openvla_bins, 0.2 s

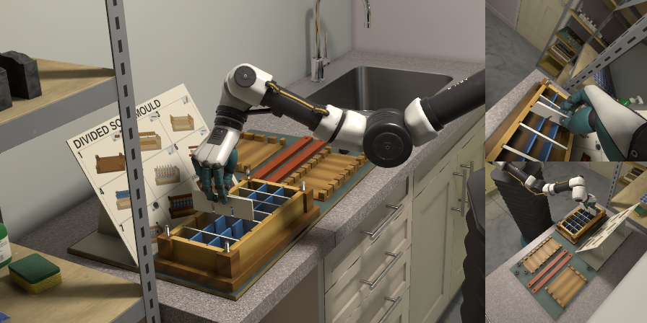R -42 69 1562, 3 93 37, -53 33 -78, 0, tips 14 41 124, 24 53 125, 5 55 125, -10 43 56, -22 42 51. Base. Camera 815, -6 -92 -39

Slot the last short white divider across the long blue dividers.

126 134 127 128 128 128 0 128 128 128 128 128 128 128 128 128 128 128 128 128 128 128 128 128 128
